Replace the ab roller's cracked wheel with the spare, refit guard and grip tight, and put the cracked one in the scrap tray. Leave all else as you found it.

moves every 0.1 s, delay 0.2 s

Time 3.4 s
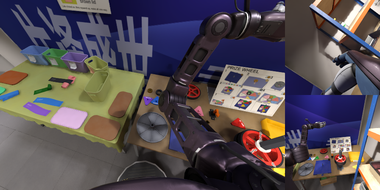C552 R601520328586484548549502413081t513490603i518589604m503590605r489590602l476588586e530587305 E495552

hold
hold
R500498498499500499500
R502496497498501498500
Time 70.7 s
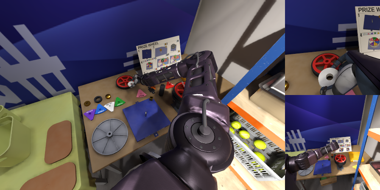C550 R478634383434575499498500600031t513508604i513565605m505537554r492535548l482535543e554563332 E452550

R489542499e485543493
R499540499e492541488
R502533499e494535488
R501521499e496524490
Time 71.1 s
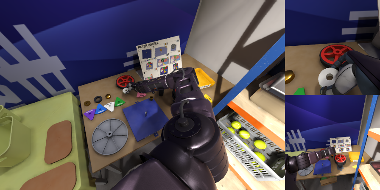C550 R472651383433574496495500600031t513508604i513565605m505537554r492535548l482535543e547580330 E452550

R501512499e497515494
R500504500e498507497
Re499503499
hold
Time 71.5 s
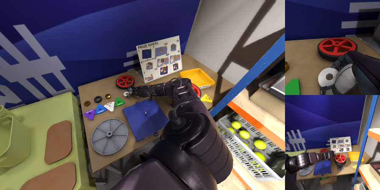C550 R472657383433574497495500600031t514507605i514565605m505537554r492535548l482535543e545587327 E452550

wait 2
Rt500504500i500496500
Rt500501500i500501500
Rt500498500i500502500
Rt500496500i500505500
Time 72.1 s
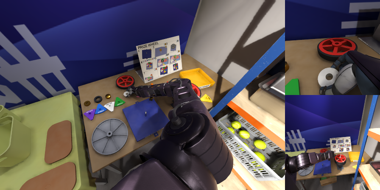C550 R472657383433574497495500600032t514507605i514565605m505537554r492535548l482535543e545587327 E452550

Rt499490500i499514500m500500502r500500501l500500501
Rt498486499i499520499m500500505r500500503l500499503
Rt497486498i498520498m500500505r500499503
Ri498514497m500500505r500498503l501498503
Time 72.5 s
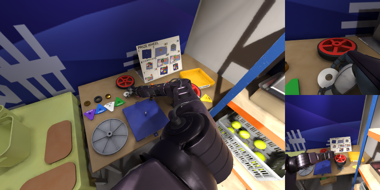C550 R472657383433574497495500600047t514497605i514577606m505537556r492535549l482534544e545587327 E452550

R499495499r500498503l501499503
R499487499t499505501i500496501m500500503r500500504l500499504
R500476500t500512503i500487503m500499500r500501502l500500501
R500467500t500513503i500486503m500500497r500501499l500501498
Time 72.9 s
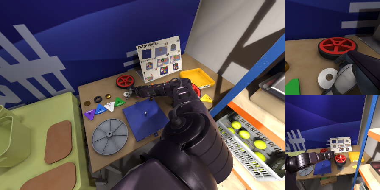C550 R472656383433574497495500600060t512490603i512589604m505537561r492533553l482533549e546585327 E452550

R505461498i500492502m500500497l501500498
R513459495500500499500t500499500i500501500m500500502r500500502l500500502
R525460492500501499500t500501500i500498500m500500501r500500501l500500501
R537462488500502499500t500496499i500504499m500500503r500500502l500500502
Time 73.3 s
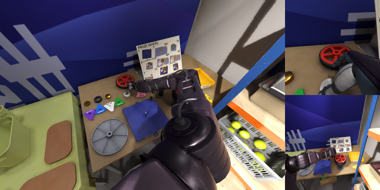C550 R474641382433575497495500600043t512501606i512577607m505536560r492534553l482533548e552574330 E452550

R547465485500503499500t500502500i500498500m500500499r500500499l500500499
R553467483500503499500t500496499i500504499m500500501r500500501l500500501
R557469482499503499500t500502500i500497500m500500499r499500500l500500499
R558470482499503499500t500498499i500503499m500500501r500500501l500500501
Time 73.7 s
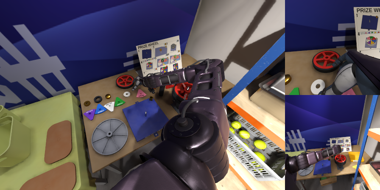C550 R491627377435576500500499600044t513500605i512578606m505536561r492534554l482533549e569560324 E452550

R558470482500503499500t500504500i500496500m500500499r500500499l501500500
R558471482500503498500t500499500i500501500m500500501r500500501l500500501e534466460
R558471483500502498500t500504500i500495500m500500499r500500499l500500499e530467457
R558471483499503499500t500499500i500501500m500500501r500500501l500500501
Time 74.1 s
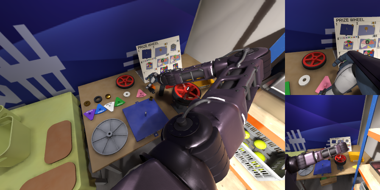C550 R515615370436577503504500600043t513501605i512577606m505536561r492534554l482533549e584544310 E452550

R558472483499503499500t500504500i500496500m500500499r500500499l500500499
R559473483500503498500t500498500i500502500m500500501r500500501l500500501
R560477482500503498500t500503500i500496500m500500499r500500499l500500499
R560481482499503498500t500501499i500500499m500500501r500500501l500500501
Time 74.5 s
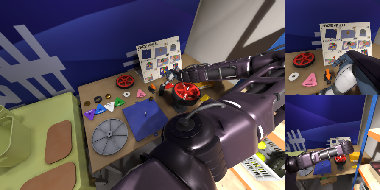C550 R539604364438578506509500600041t513502605i512575606m505536561r492534554l482533549e592531292 E452550

R561485482499503499500i500499499
R562489482500503498500t500499500i500502500
R557492483500503498500t500504500i500495500r500500499l501500500
R547494486499503498500t500502500i500499500r500499500e503499479
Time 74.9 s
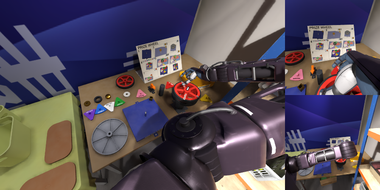C550 R568597356440580509514500599040t513503605i512575605m505536562r492534555l482533550e596525276 E452550

R529496491r500500501
R512498496500501500500r500500501
hold
hold
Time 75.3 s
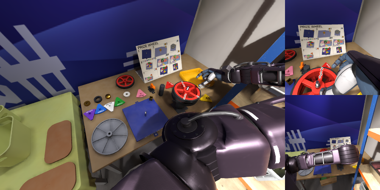C550 R579596352441580510516500599037t513506605i512573605m505536562r492534556l482533550e596525270 E452550

hold
hold
hold
R498499501
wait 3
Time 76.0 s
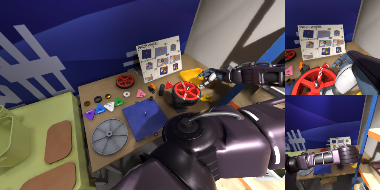C550 R578596353441580510516500599037t513506605i512573605m505536562r492534556l482533550e596525270 E452550

R494506500
R490512500
R485519501
R483523502
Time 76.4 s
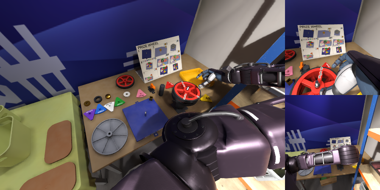C550 R577598353441580510516500599037t513506605i512573605m505536562r492534556l482533550e597527270 E452550

R482526502
R484525502
R489524501
R493521500
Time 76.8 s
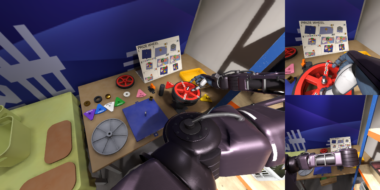C550 R571608353440580510516500599037t513506605i512573605m505536562r492534556l482533550e599534273 E452550

R496517500
R498512500
R499507500
hold
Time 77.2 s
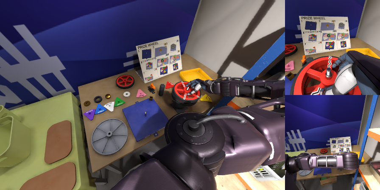C550 R569615354440580510516500599037t513505604i512573605m505536562r492534556l482533550e600540275 E452550

hold
Rt500505500i500495500
hold
Ri500495500
Rt500504500i500495500
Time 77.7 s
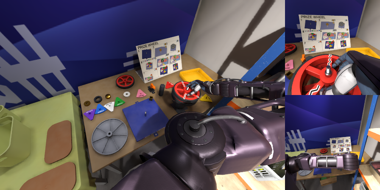C550 R569616354441580510516500599033t512508604i512570605m505536562r492534556l483533550e600540275 E452550

Rt500504500i500495500
Rt500504500i500495500
Rt501504500i501495500
Rt501504500i501495500
Rt501504500i501495500
Rt501505500i501495500
Ri501495500
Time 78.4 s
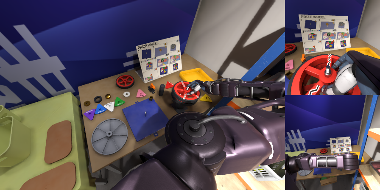C550 R569616354441580510516500599025t512513605i512564605m505536562r492534556l483533550e600540275 E452550

Rt501500500i500494500
Ri500494500
Ri500493500
Ri501492500
Ri501491500
Rt501502500i501495499
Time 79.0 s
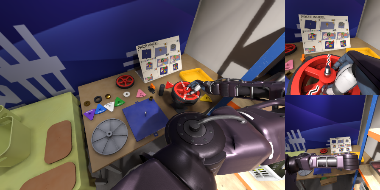C550 R569616354441580510516500599024t512512605i512560606m505536562r492534556l483533550e600540275 E452550

Rt501507499i501491497r500500499
Rt501512498i502487496m500500498r500500497l500500498
Rt502514498i503484496m500500497
Rl500500498
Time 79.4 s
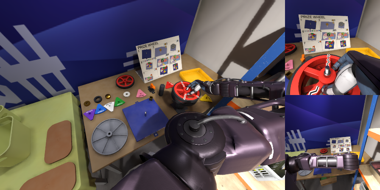C550 R569616354441580510516500599022t512513604i512558606m505536562r492534555l483533549e600540275 E452550

Rm500500497r500500498l500500498
Ri502485496m500500497r500500498
Rr500500498l500500498
Rm500500497r500500498
Rr500500498l500501498
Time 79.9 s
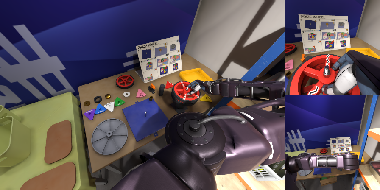C550 R569616354441580510516500599022t512513604i512558606m505537557r492534552l482533547e600540275 E452550

R498497500
R498492500m500500498r500501498l500501498
R498485499
R498479499t502512499i502488497m500501498l500501499
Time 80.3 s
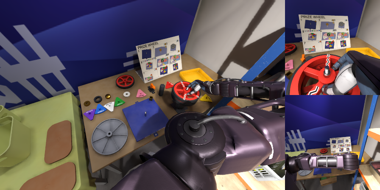C550 R569616354441580510516500599022t512513604i512558606m506537555r492533549l482534544e599539275 E452550

R498475499t502508499i501491498r499501499
R498475500t502509499i501490498m500501500
R499475500t503510498i502489497
R499475500t502512499i502487497r500501499
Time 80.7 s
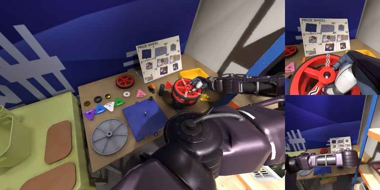C550 R569607353441580510516500599022t511513605i512558606m506537553r492535548l482535543e598532274 E452550

R499477500t502513498i502486496
R499482500t501514498
R499488500
hold
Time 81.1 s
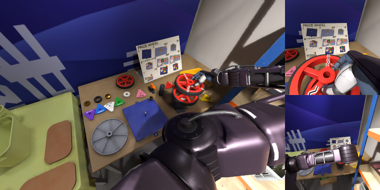C550 R569598354441580510516500599023t513512605i512557606m506538553r492536547l482535543e596524273 E452550

hold
hold
hold
hold
R499499499
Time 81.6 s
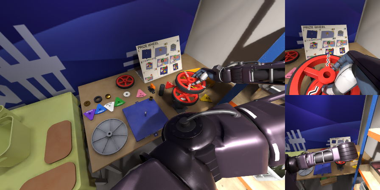C550 R569596354441580510516500599023t512513605i512557606m506538553r492536547l482535543e595523272 E452550

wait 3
B500499503
B500498510
B499496522
B499494534
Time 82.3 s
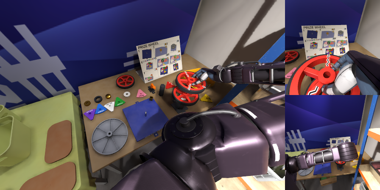C550 R570596354441580510516500599023t512513605i512557606m506538553r492536547l482535543e596523272 E452550

B498492544
B498491554
B498489562
B498488569
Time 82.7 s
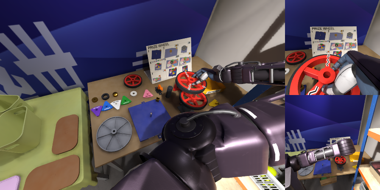C550 R569596354441580510516500599023t512513605i512557606m506538553r492536547l482535543e595523272 E452550

B498487575
B498486578
B498485579
B498486579
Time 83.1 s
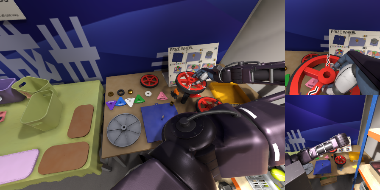C550 R569596354441580510516500599023t512513605i512557606m506538553r492536547l482535543e596523269 E452550

B498487577
B498487574
B498488568
B498489561
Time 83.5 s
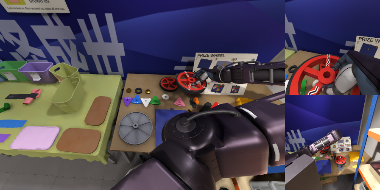C550 R569596353441580510516500599023t512513605i512557606m506538553r492536547l482535543e595523272 E452550

B499490554
B499492543
B499494533
B499496522
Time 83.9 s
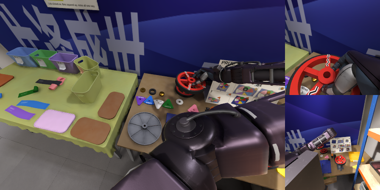C550 R569596353441580510516500599022t512513605i512557606m506538553r492536547l482535543e595523272 E452550

B499498510
hold
hold
hold
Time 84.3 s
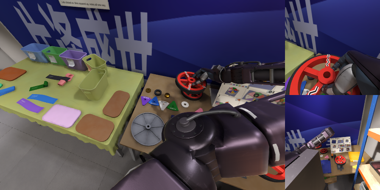C550 R569596353441580510516500599022t512513605i512557606m506538553r492536547l482535543e595523272 E452550

hold
R498504511500503500500
R498509524500507500500
R497516538500511500500
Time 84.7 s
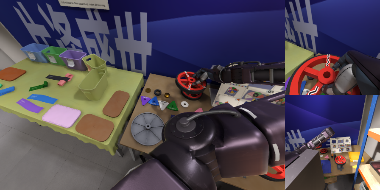C550 R570597355441580510518500598022t512513605i512557606m506538553r492536547l482535543e595524273 E452550

R496520547500514500500
R494523550500516499500
R493524550500517499500
R492525549500518499500
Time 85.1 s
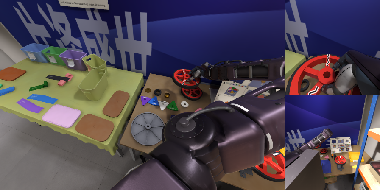C550 R569604372443580520534501594022t512513605i512557606m506538553r492536547l482535543e594531288 E452550

R491526548501519500500
R489529547501520499500
R487529546501521499500
R485532544500523499500
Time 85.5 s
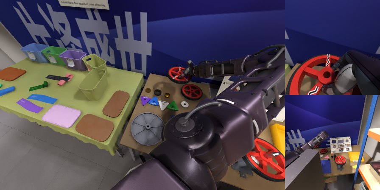C550 R565617395452580536560500580022t512513605i512557606m506538553r492536547l482535543e587542305 E452550

R482534540500524500500
R481538532500522500500
R483541524501519499500
R489545514501512499500
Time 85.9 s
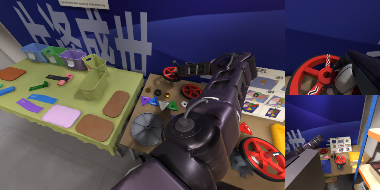C550 R559632410464580548581501558022t512513605i512557606m506538553r492536547l482535543e573556321 E452550

R495545505
R500539499
R500531498500501500500
R500520498
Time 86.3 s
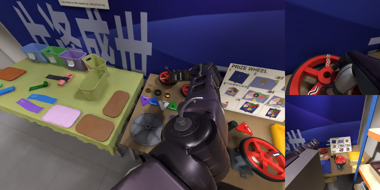C550 R558647413468580551585500553022t512513605i512557606m506538553r492536547l482535543e561570327 E452550

R500511498
Re499509498
R499500498
hold
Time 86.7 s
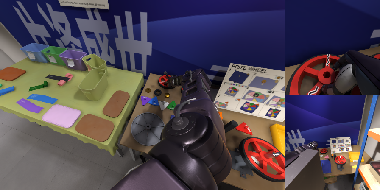C550 R558653413468580551586500552022t512513605i512557606m506538553r492536547l482535543e557576327 E452550

hold
R499500499t501511499i502491498
Rt500504500i500497500
Rt500499500i500501500
Rt500497500i500503500
Rt500495500i500505500
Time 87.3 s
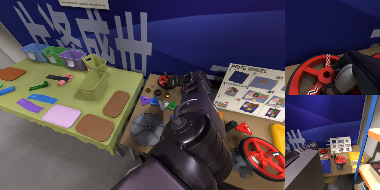C550 R558654413469580551585500552024t513512605i512558606m506538553r492536547l482535543e557577327 E452550

Rt500487499i500517499m500499504r500500503l500499502
Rt500490499i500514499m500499506r500499503l500498505
Rt500497500m500499506r500498506l500499505
R500497499t500503500i500502500m500500505r500500503l500499504
